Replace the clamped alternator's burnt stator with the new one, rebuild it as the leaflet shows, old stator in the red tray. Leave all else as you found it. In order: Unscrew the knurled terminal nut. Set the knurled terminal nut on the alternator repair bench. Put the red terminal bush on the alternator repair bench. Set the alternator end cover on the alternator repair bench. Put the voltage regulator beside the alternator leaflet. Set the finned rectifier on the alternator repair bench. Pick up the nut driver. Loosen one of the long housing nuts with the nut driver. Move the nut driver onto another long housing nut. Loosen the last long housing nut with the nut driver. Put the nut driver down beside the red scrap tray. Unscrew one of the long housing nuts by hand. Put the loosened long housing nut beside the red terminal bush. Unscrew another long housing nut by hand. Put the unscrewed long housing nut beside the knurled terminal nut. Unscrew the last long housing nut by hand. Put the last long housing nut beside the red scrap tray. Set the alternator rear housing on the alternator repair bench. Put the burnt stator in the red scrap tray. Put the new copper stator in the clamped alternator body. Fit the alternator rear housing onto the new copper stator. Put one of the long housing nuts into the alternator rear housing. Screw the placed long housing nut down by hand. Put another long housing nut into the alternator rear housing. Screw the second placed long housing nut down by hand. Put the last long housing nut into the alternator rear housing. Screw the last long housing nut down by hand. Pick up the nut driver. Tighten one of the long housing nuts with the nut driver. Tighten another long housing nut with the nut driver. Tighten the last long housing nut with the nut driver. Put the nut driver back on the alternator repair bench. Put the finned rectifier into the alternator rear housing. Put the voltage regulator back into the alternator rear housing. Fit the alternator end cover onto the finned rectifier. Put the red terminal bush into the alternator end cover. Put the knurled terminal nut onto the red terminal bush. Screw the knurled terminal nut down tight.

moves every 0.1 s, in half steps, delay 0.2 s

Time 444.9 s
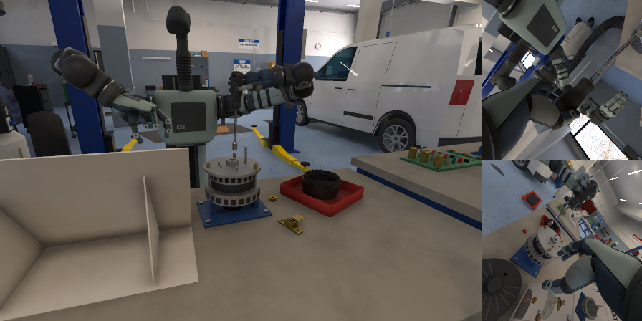C519 R443535401521598504596479520053t513507604i520572605m506572606r492534555e366490451 L494504431422508438561493421022t519480604i520446605m503446604r490449601e552512510

L501506496502498500500
hold
L497500505
L501498506
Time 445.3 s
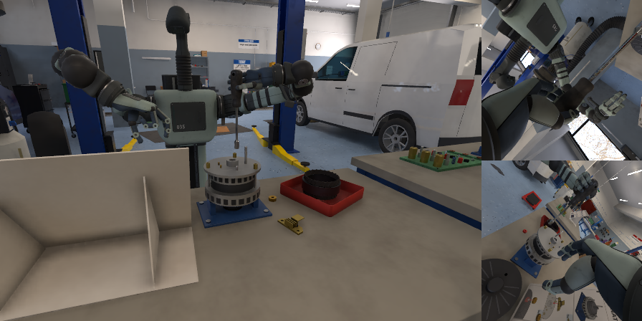C519 R442535401521598504596479520053t513507604i520572605m506572606r492534555e367490451 L494505431422509438562494422022t520479604i521445606m503445605r490449601e552511511

L520500496
L542502485502498500500
L561504477504490499500
L569504476504482501500
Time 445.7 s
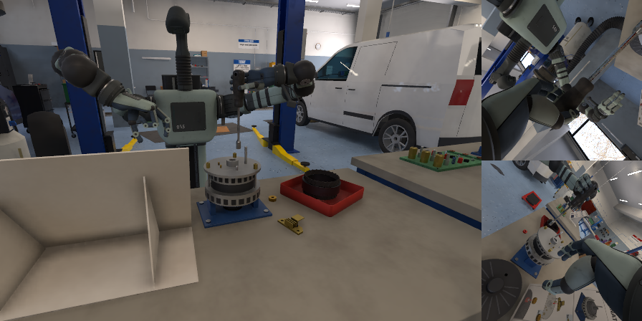C519 R442535401521598504596479520053t513507604i520572605m506572606r492534555e366490451 L497505431422509438562494422022t520479604i521445606m503445605r490449601e552512510

L556502484505474505500t500470488r500504499
L537502492507468507500
L525500495508464509500e519490551
L520502496508464509500
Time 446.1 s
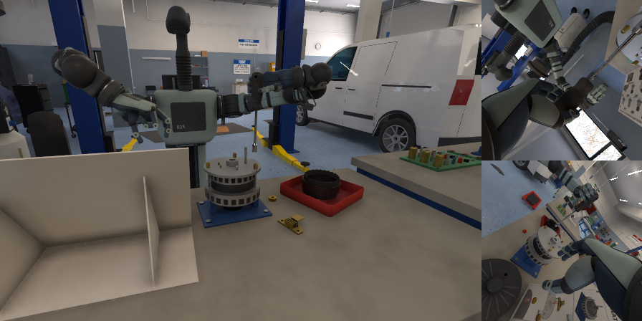C519 R442535401521598504596479520053t513507604i520572605m506572606r492534555e366490451 L510506425432510427573498432021t521479604i521445606m503446605r489450601e553514511

L518504496508464509500
L516504497506464511500r501504499
L512502498504464511500
L510502498504464511500
